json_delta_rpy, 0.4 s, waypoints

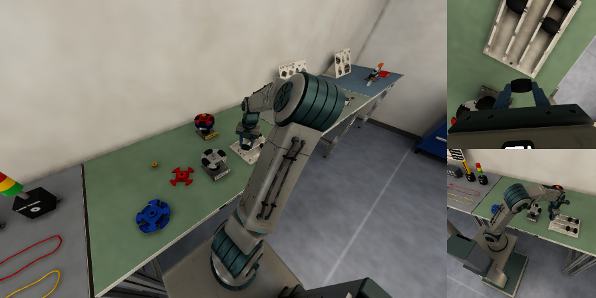R 381 -343 118, 1 -1 -100, -84 -54 -1, 43. Base. Camera -11 100 634, 58 -44 -69, -60 -80 0

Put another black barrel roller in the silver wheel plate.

{"arm": {"position": {"x": 3.0, "y": 68.2, "z": 16.9}, "rotation": {"roll": 0.0, "pitch": 0.3, "yaw": 25.1}, "grip": 0.27}}
